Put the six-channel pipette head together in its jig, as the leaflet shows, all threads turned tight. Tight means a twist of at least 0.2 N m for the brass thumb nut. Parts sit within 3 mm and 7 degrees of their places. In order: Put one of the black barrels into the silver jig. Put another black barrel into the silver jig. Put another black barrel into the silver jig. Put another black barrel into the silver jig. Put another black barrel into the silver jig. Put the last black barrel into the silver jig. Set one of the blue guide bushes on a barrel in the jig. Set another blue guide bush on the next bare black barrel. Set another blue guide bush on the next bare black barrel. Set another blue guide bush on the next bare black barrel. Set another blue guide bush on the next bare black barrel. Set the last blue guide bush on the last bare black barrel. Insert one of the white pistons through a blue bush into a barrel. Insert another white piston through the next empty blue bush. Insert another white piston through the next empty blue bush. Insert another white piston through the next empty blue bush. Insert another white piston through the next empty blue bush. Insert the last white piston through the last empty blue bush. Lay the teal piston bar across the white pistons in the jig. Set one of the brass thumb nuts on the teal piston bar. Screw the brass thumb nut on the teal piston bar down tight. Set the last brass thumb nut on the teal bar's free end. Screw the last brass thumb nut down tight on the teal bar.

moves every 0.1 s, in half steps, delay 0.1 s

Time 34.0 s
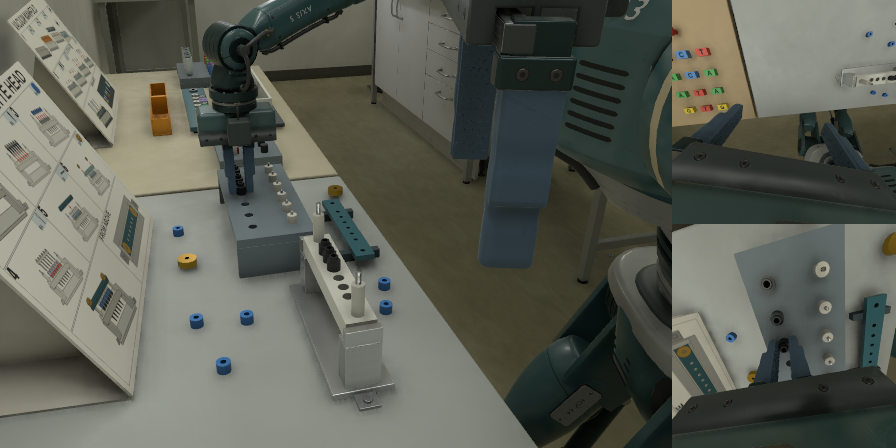C527 R461601470500600500596500528015e521522508 L517534320500600500506500600110e579496280

R500432500
R505426492
R511436481
R522448460
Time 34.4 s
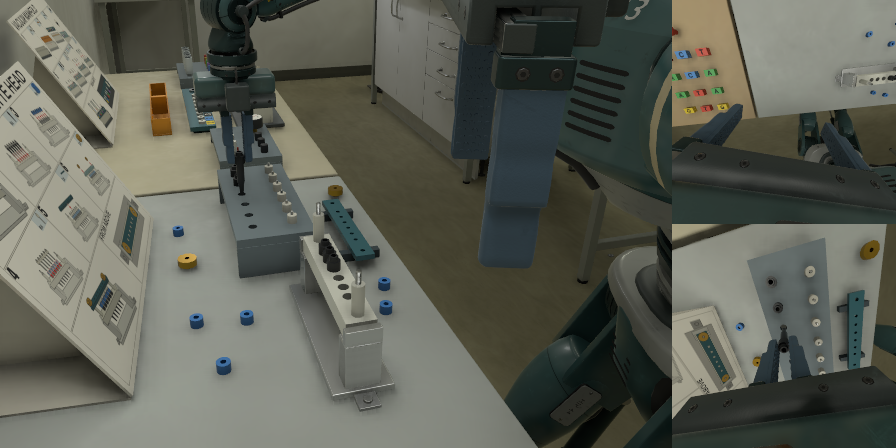C527 R462587469500600500596500528015e523516509 L517534320500600500506500600110e579496280

R535456435e500466486
R544464420e496466479
R547470413e493470474
R547476411e490474469
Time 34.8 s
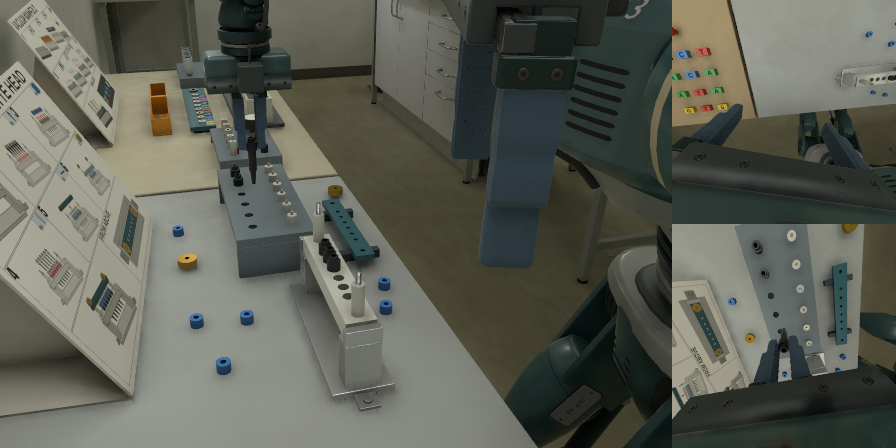C527 R470578455500600501596500528015e523510507 L517534320500600500506500600110e579496280

R550476407e487472461
R551478406
R551478406
R550480407
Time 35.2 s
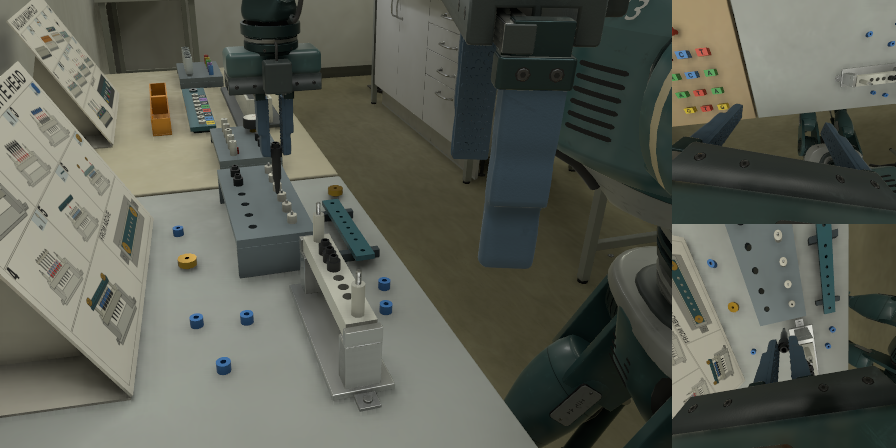C527 R480573435500600500596500528015e521504498 L517534320500600500506500600110e579496280

R551482406499498498500
R551486408
R549490409e487478432
R548504415
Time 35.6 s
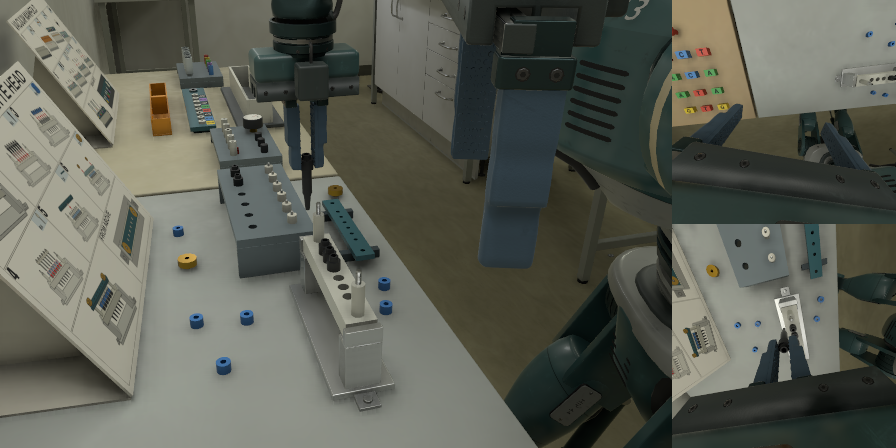C527 R492570415500600500596500529015e517500486 L517534320500600500506500600110e579496280

R541522424
R530536443
R514546470
R505542490
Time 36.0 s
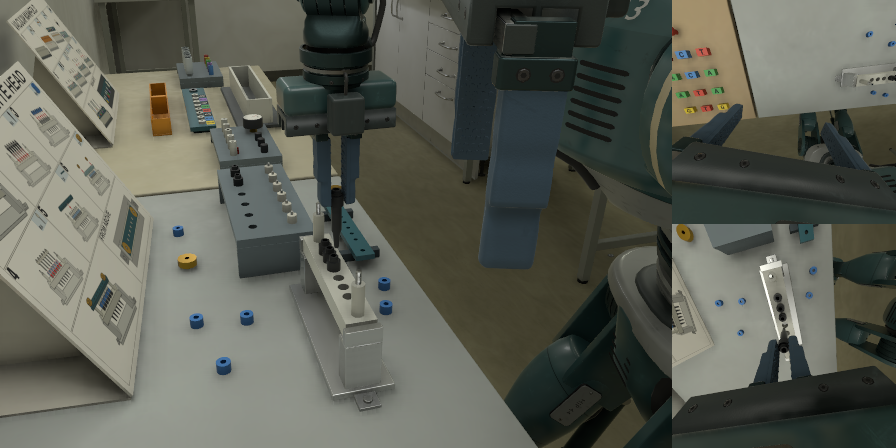C527 R499575401500600500596499529015e514498472 L517534320500600500506500600110e579496280

R502526499
R500510500
hold
R498500501501500502500
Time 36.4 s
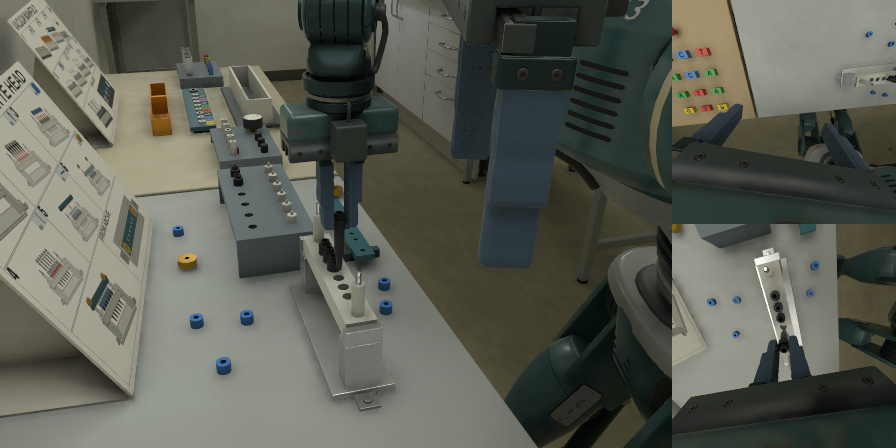C527 R500580400501600500596499529015e512501471 L517534320500600500506500600110e579496280

hold
hold
hold
R500512500
R498522501
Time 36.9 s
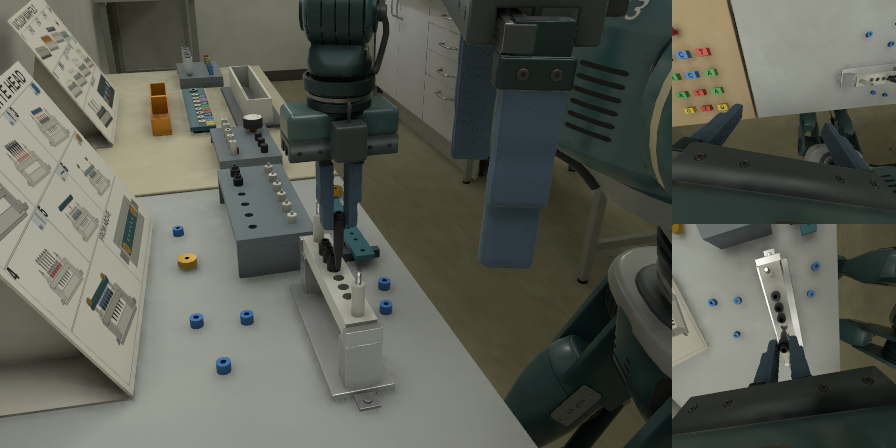C527 R500580400500600500596500529015e512501470 L517534320500600500506500600110e579496280

R498532501
R500538500
R500542500
R500542500e494514490
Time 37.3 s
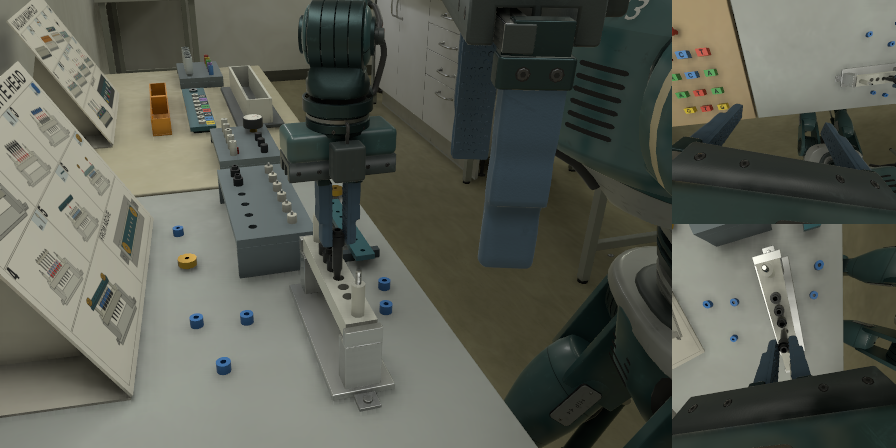C527 R499586400500600500596500529015e511504469 L517534320500600500506500600110e579496280

R500536500
R500530500
R500520500
R500514500
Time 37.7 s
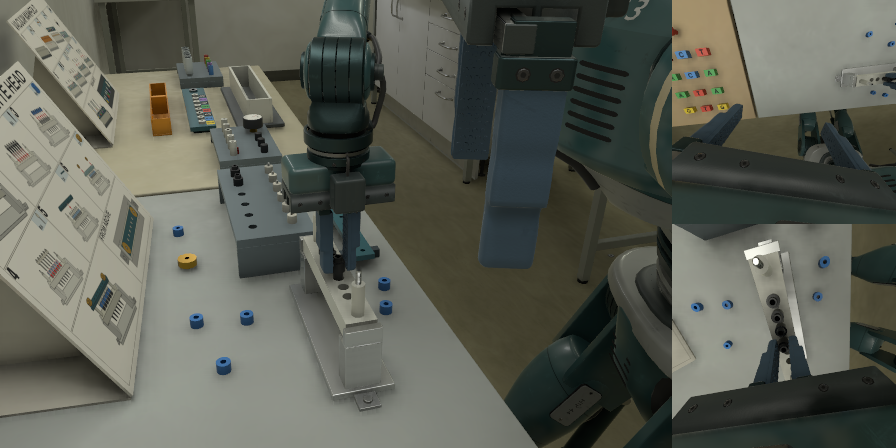C527 R500594400500600500596500529015e509507468 L517534320500600500506500600110e579496280

hold
hold
R498502501500500500513
hold
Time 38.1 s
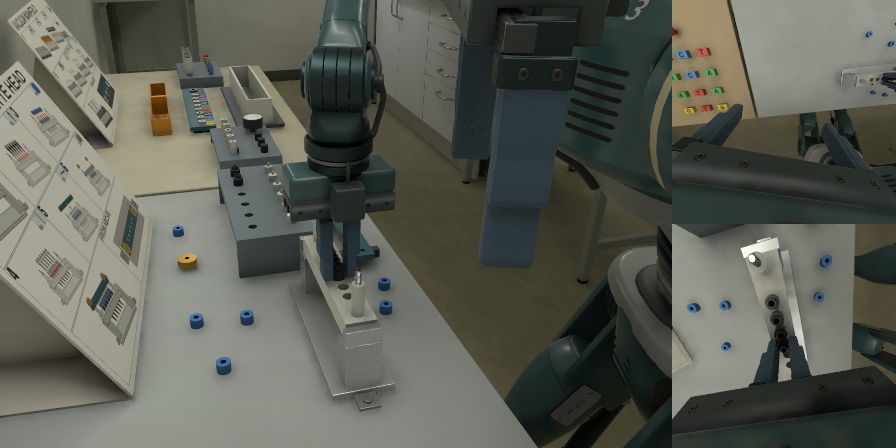C527 R500596400500600500596500529015e509508467 L517534320500600500506500600110e579496280

hold
hold
R500496500
R500482500
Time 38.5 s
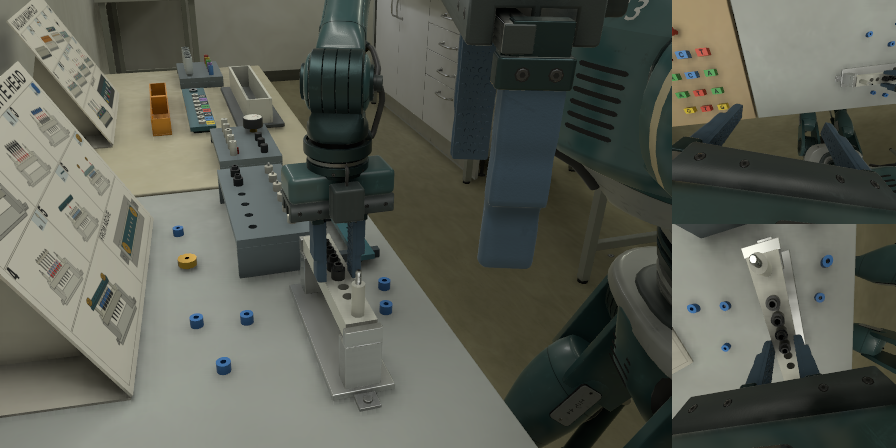C527 R499596400500600500596500529028e509508467 L517534320500600500506500600110e579496280

R499464503
R492444517
R484430534
R472438556
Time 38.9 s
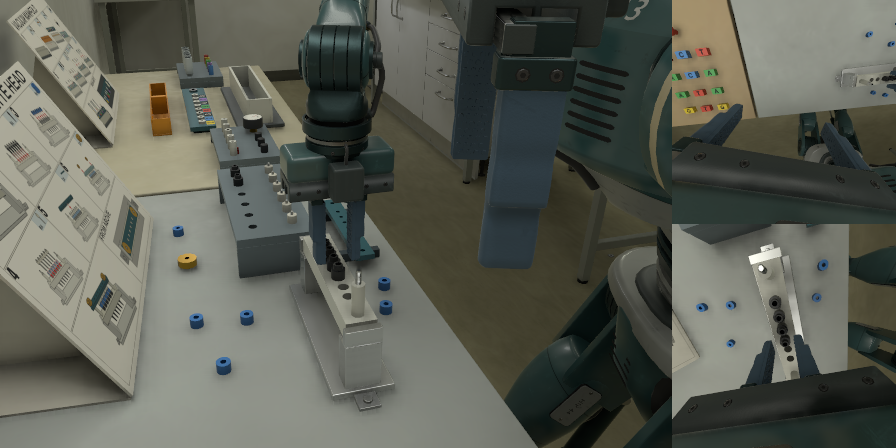C527 R499589402500600500596500529028e511505470 L517534320500600500506500600110e579496280

R461458577
R454480588e523496573
R451494595e522504569
R450504596e521512567
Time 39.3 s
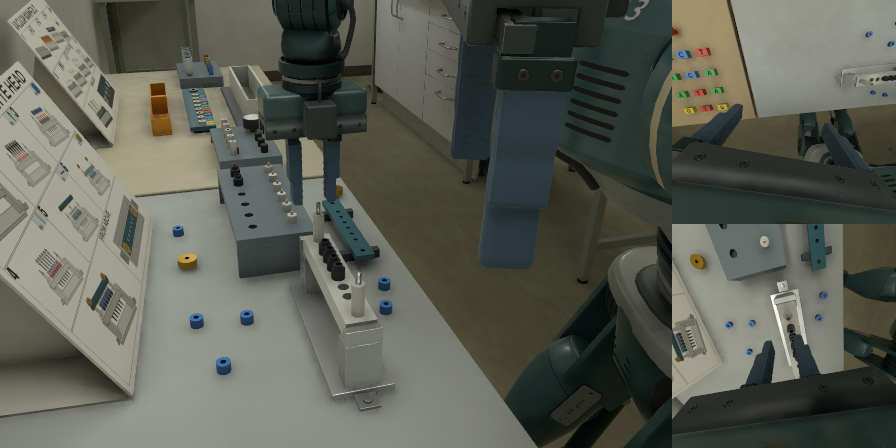C527 R491579417500600500596500529028e515502485 L517534320500600500506500600110e579496280

R449512599
R449516599
R449516599
R451514598
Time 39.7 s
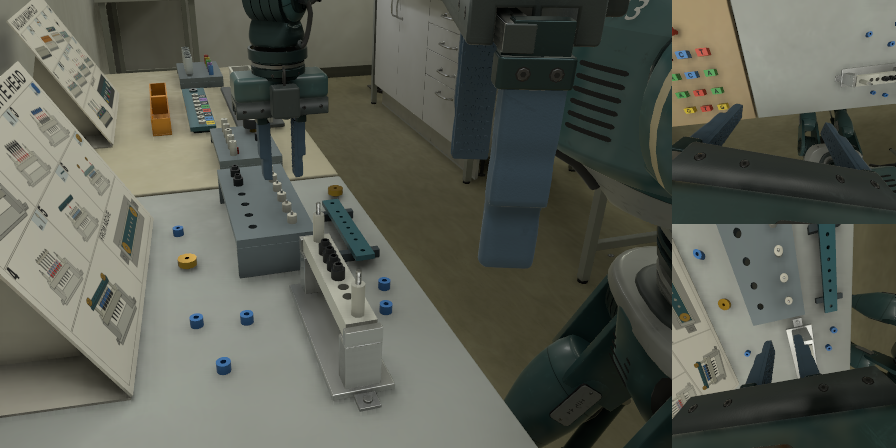C527 R480581438500600500596500529028e520506499 L517534320500600500506500600110e579496280

R451516598
R451518595e515518531
R451520595e511520524
R453522589e507522519
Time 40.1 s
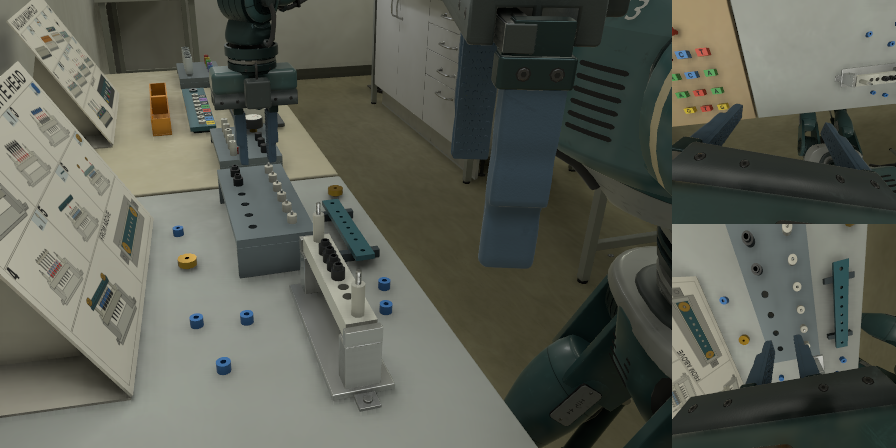C527 R469585459500600500596500529028e524511508 L517534320500600500506500600110e579496280

R457528585e501526513
R465534565
R479538545
R490528521
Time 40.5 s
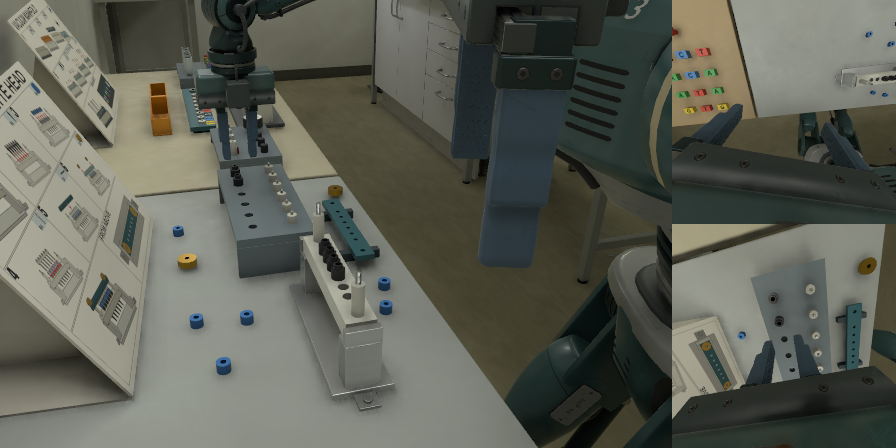C527 R460591476500600500596500529028e524517511 L517534320499600500506500600110e579496280

R497516507
hold
R499502498
hold
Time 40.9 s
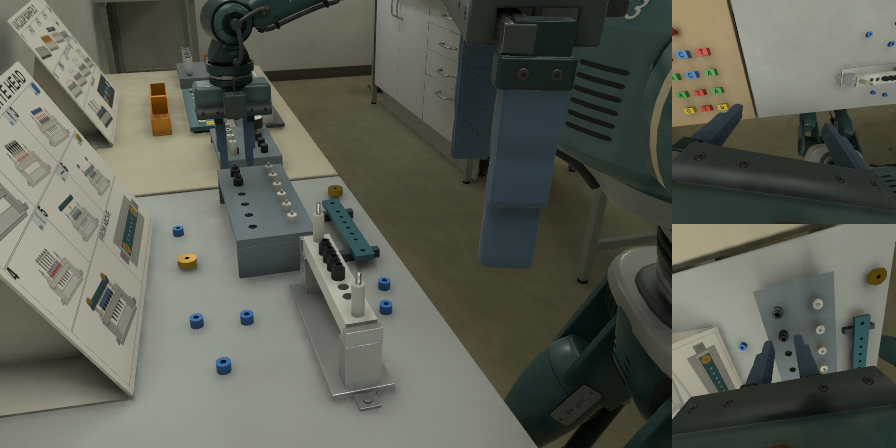C527 R459595479500600500596500529028e524519511 L517534320499600500506500600110e579496280

hold
hold
R500512500
R498524501
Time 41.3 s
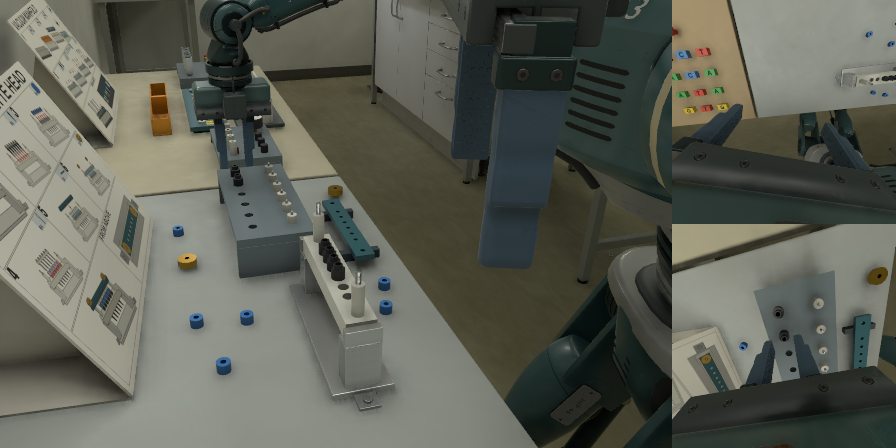C527 R458595479500600500596500529028e524519511 L517534320500600500506500600110e579496280

R498532501
R500528500
R500520500
R499512498
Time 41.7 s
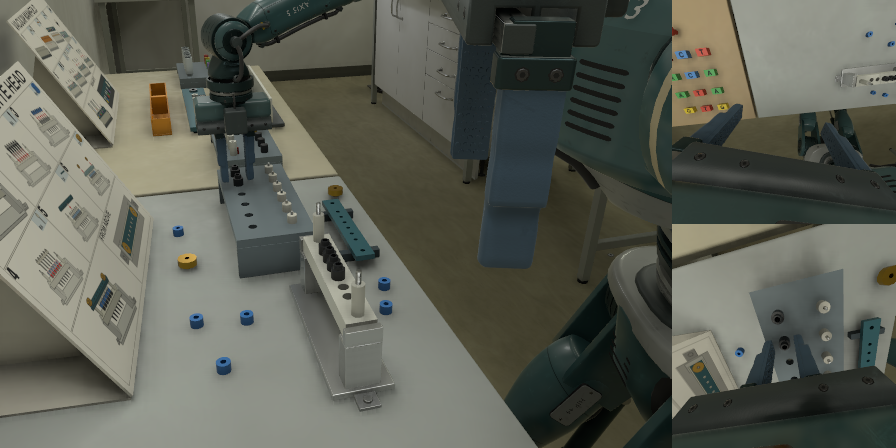C527 R458601479500600500596500529028e523522510 L517534320500600500506500600110e579496280

hold
R500502500
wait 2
R500500500500502500472
hold
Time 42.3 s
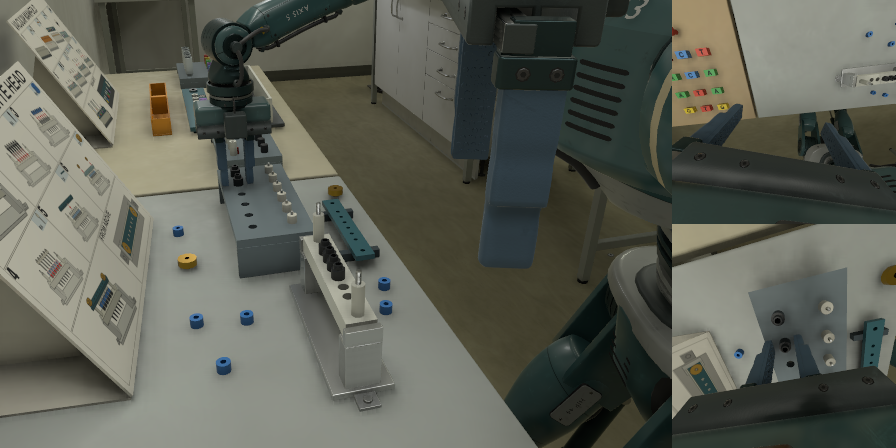C527 R458602479500600500596500529028e522523510 L517534320500600500506500600110e579496280

hold
hold
R500500500
hold
R500492500
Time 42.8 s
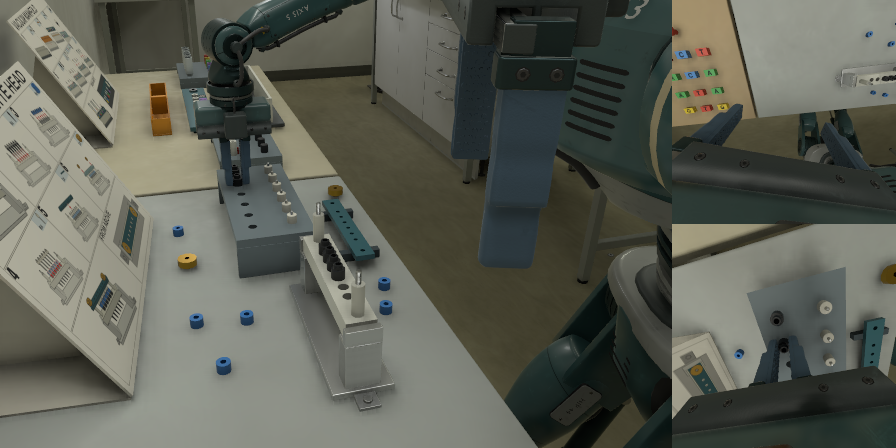C527 R458602479500600500596500528015e522523510 L517534320500600500506500600110e579496280

R500476500
R500452500
R500430500
R505420492e512460500
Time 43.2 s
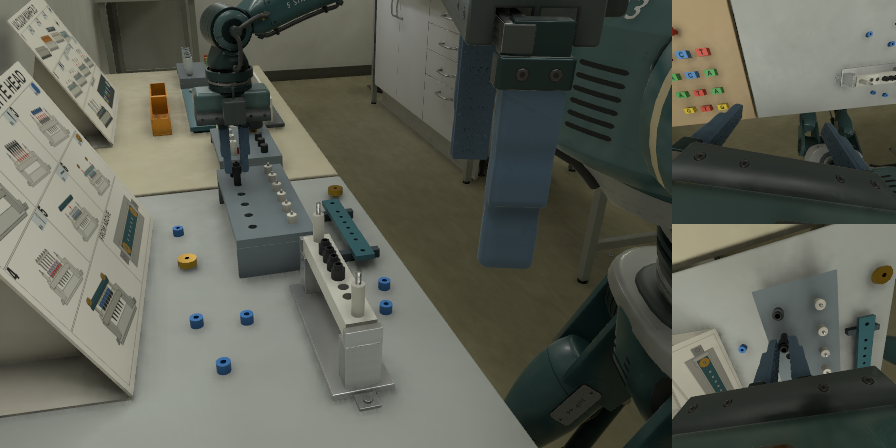C527 R458595479500600500596500528015e523520511 L517534320500600500506500600110e579496280

R511422476e508458495
R523434454e507462493
R534450434
R541466419
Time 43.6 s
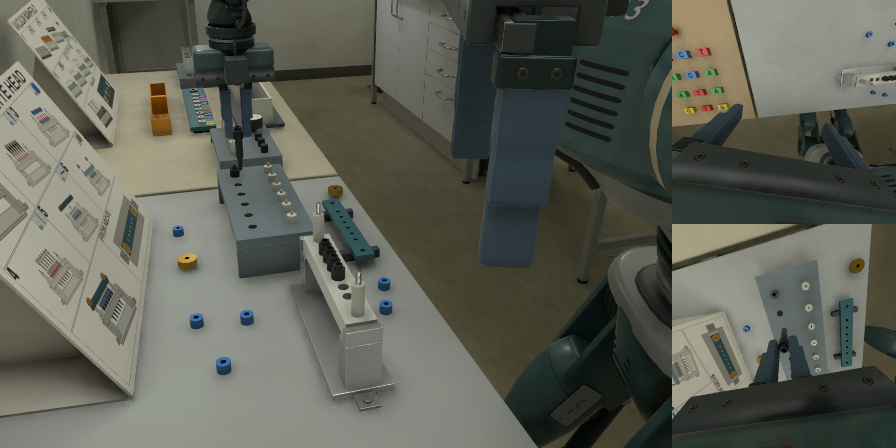C527 R462580472500600501596500528015e526512510 L517534320500600500506500600110e579496280

R546476412499498498500
R545484407
R547488403e486476466
R549492402e484474460
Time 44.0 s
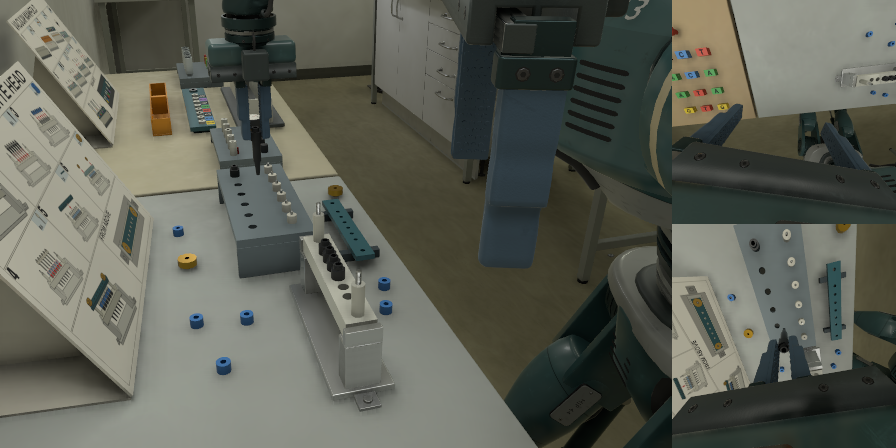C527 R471575453500600500596500529015e524507506 L517534320500600500506500600110e579496280

R549492402e484476456
R547492403
R549492402
R549494402
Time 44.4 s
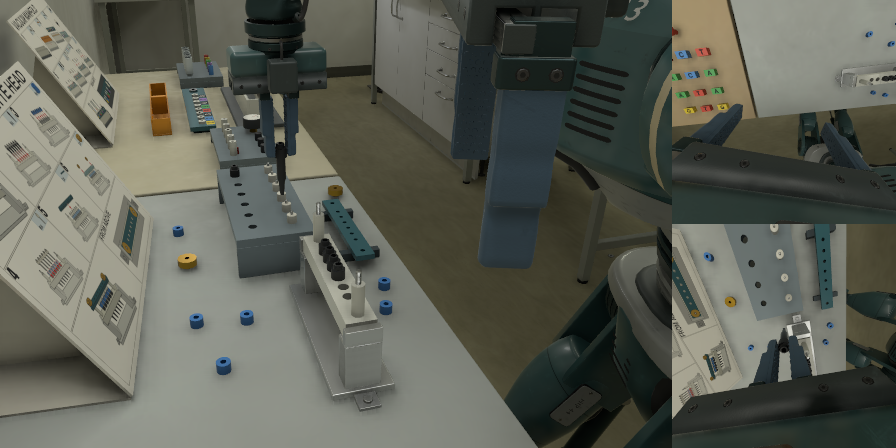C527 R482573432500600500596500529015e521502496 L517534320500600500506500600110e579496280

R547494403
R549496405e484482430
R547500406e486482426
R545506410
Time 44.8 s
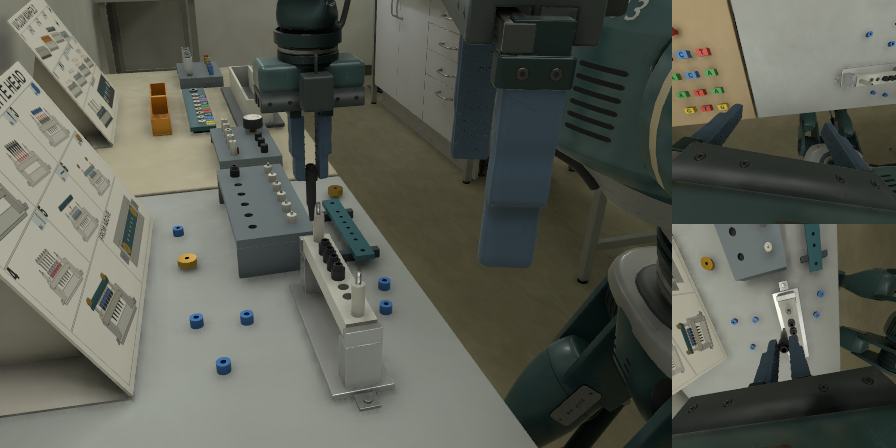C527 R493572411500600500596500529015e516498482 L517534320500600500506500600110e579496280

R541514419
R532526439
R515534467
R504532488
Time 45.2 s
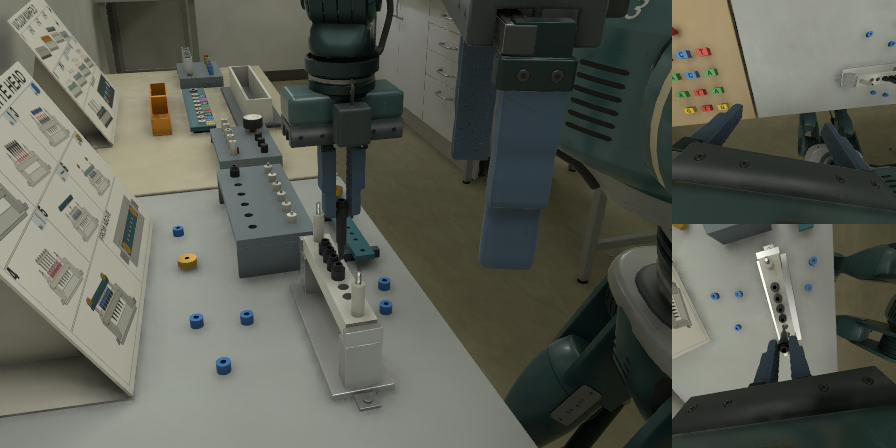C527 R501576396500600500596500529015e514497468 L517534320500600500506500600110e579496280

R501522497
hold
hold
hold
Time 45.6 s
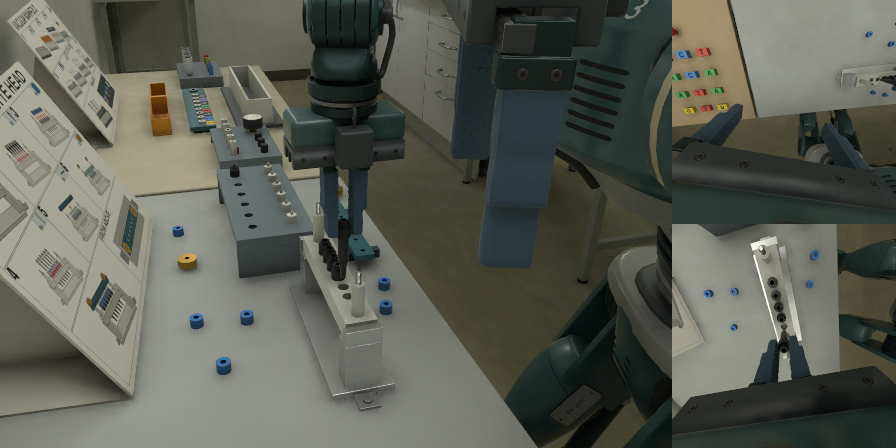C527 R501580395500600500596500529015e512500466 L517534320500600500506500600110e579496280

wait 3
R501512502
R501524502
R500534500
R500538500
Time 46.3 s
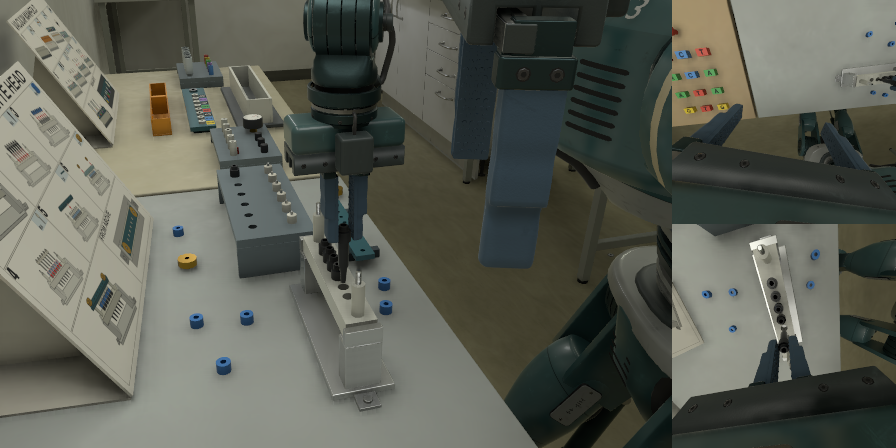C527 R501582396500600500596500529015e512501465 L517534320500600500506500600110e579496280

R500542500
R500542500
R500536500e495512489
R500530500
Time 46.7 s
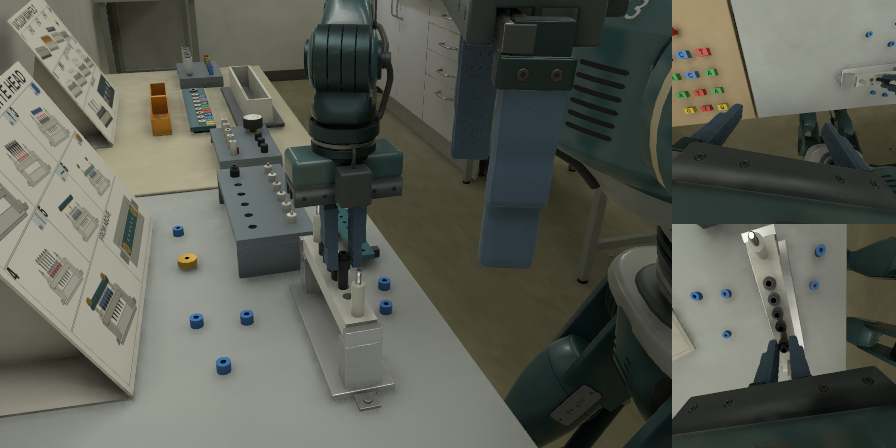C527 R501591396500600500596500529015e510505464 L517534320500600500506500600110e579496280

R500520500
R498514501
hold
hold
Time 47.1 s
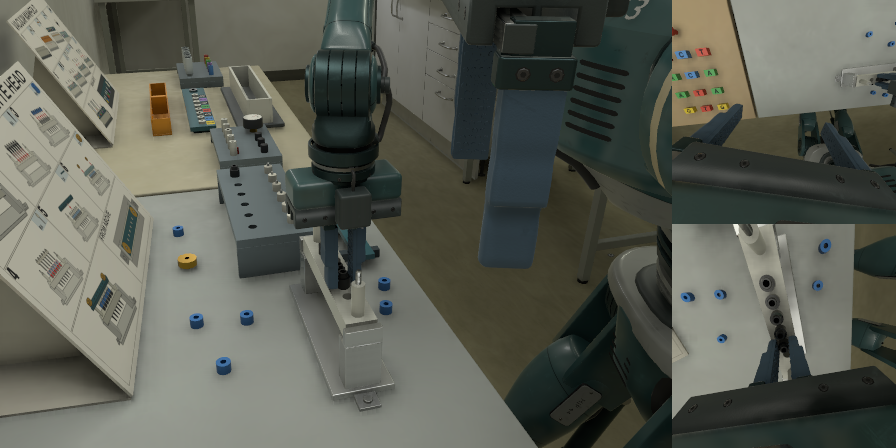C527 R501596396500600500596500529015e509507463 L517534320500600500506500600110e579496280

R500500500501500502513
hold
R500500500
hold
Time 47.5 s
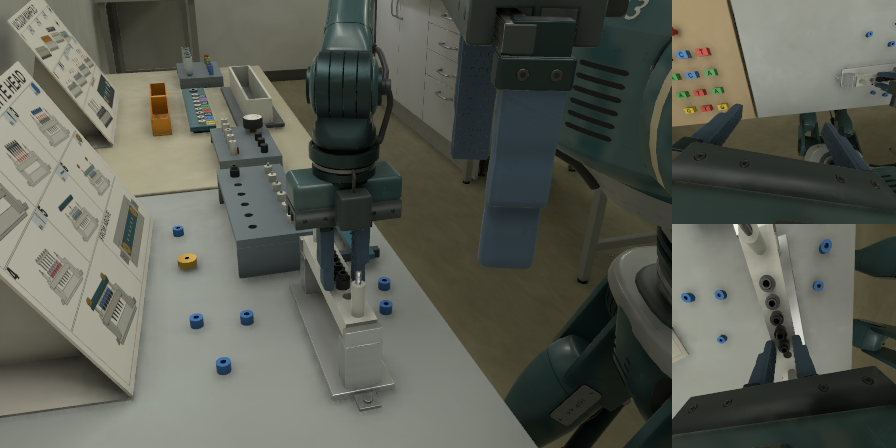C527 R501596396500600500596500529027e509507462 L517534320500600500506500600110e579496280

R500498500
R500482500
R498464504
R492442517
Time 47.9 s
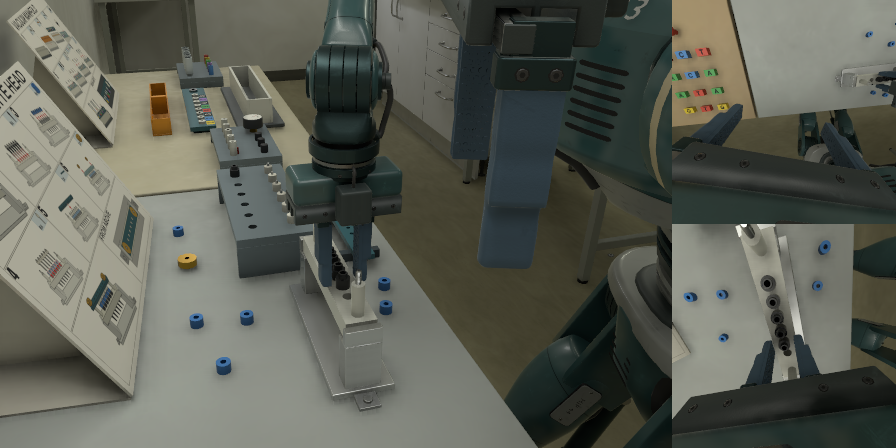C527 R501594396500600500596500529028e510506463 L517534320500600500506500600110e579496280

R483430537
R472436560
R462458579
R455478593e520496580
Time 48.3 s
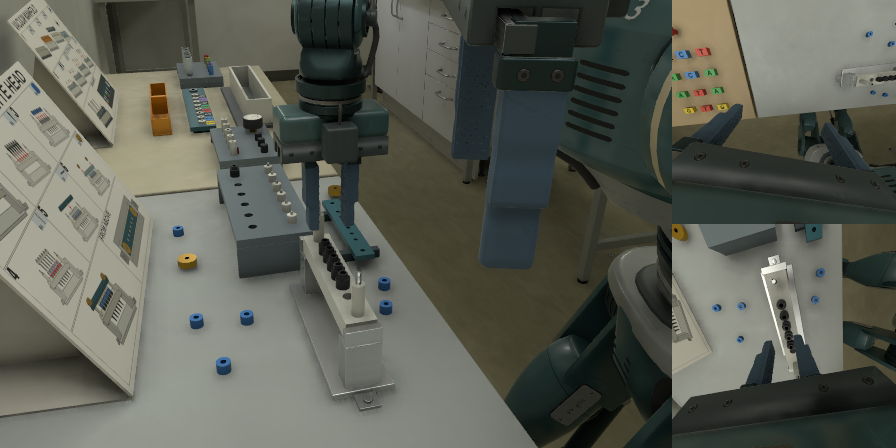C527 R496580405499600500596501529028e513500472 L517534320500600500506500600110e579496280

R454494598e521504577
R452502599e521512574
R452510599e520518568
R451514602e522520564
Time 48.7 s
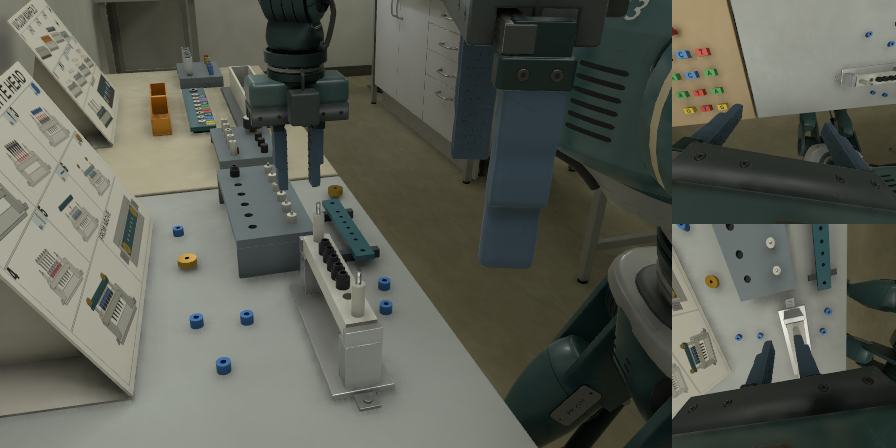C527 R486579426500600500596500529028e517501489 L517534320499600500506500600110e579496280

R450514603e522522560
R450514603e522522553
R450512601e520524546
R452514599e519524540
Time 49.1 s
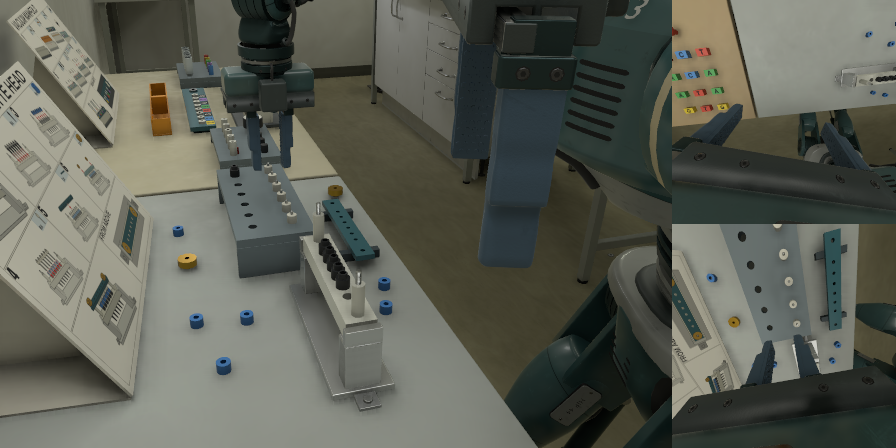C527 R475582448500600500596500529028e522506502 L517534320499600500506500600110e579496280

R452514599500502500500e516522532
R452516599e512522526
R454516598500500500500e508522521
R455522593
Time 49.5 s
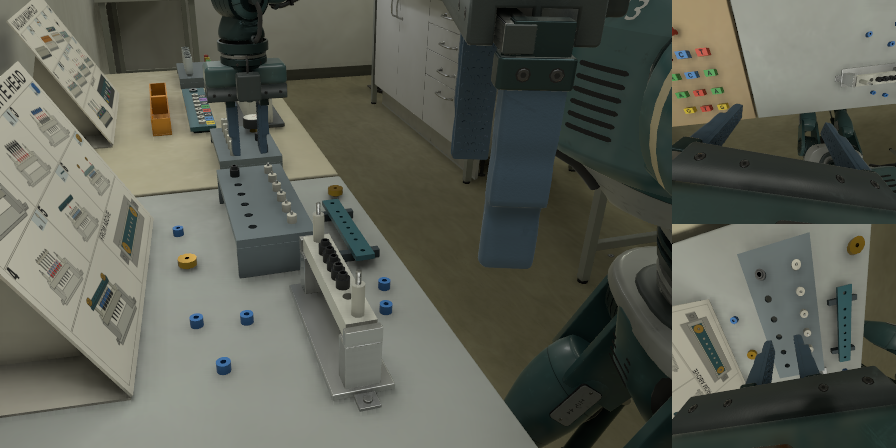C527 R465585470500600500596500528028e525511510 L517534320499600500506500600110e579496280

R458526586
R468534568
R477536546
R488528522
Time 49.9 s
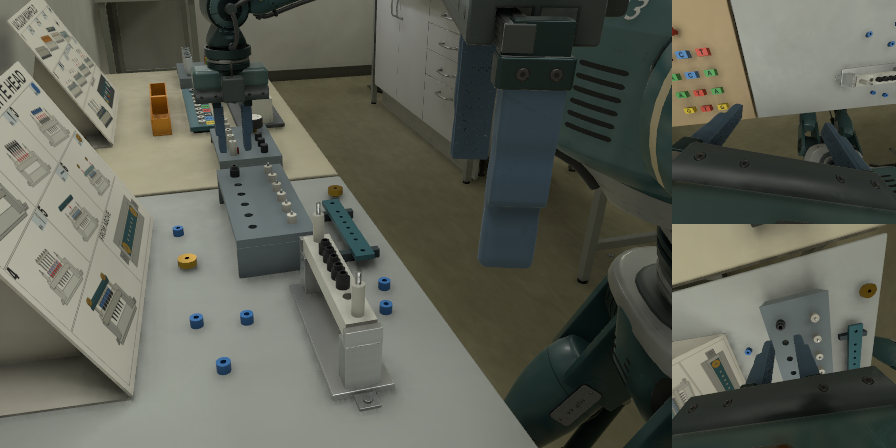C527 R457592487500600499596500528028e525517512 L517534320499600500506500600110e579496280

R494514506
R500506500
hold
hold
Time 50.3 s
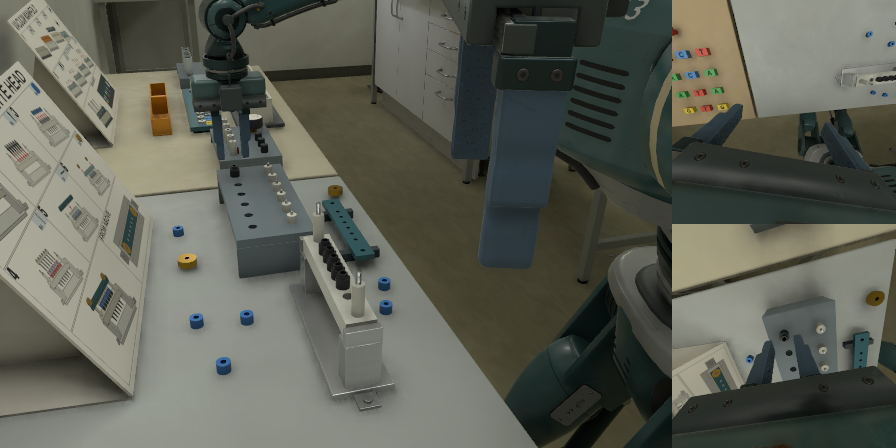C527 R456595488500600500596500528028e524520512 L517534320500600500506500600110e579496280

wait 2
R500512500
R500526500
R500532500
R500530500
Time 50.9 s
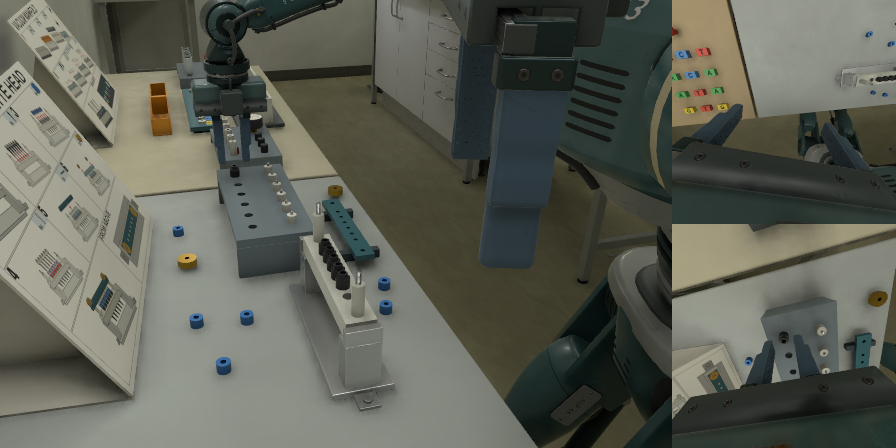C527 R456597488500600500596500528028e524521512 L517534320500600500506500600110e579496280

R500522500
R500512500
hold
R500502500
